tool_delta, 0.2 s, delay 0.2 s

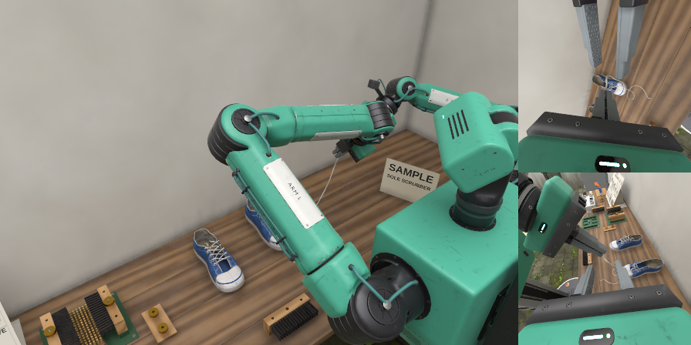R 249 649 1033, -71 54 -45, -54 -1 84, 39. L 202 662 994, -29 79 54, 53 60 -60, 2. Base. Camera 1073, -2 59 81, 100 3 0

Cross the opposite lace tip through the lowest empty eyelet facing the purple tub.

R503499529500499499495 L500500500500500500498 B500500500
